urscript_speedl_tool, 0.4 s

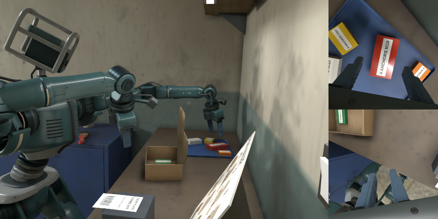R -111 251 840, 1 90 43, 34 40 -85, 24. L 268 362 1383, 21 97 9, 42 -1 -91, 71. Base. Camera 1352, 0 18 98, 100 -3 0

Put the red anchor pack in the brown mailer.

speedl(in_tool([0.000, 0.000, 0.000, 0.00, 0.00, 0.00]), a=5) # right
rq_move(200) # right
speedl(in_tool([0.004, 0.002, 0.008, 0.00, 0.01, -0.02]), a=5) # left
rq_move(90) # left
set_base([0.000, 0.000, 0.000])
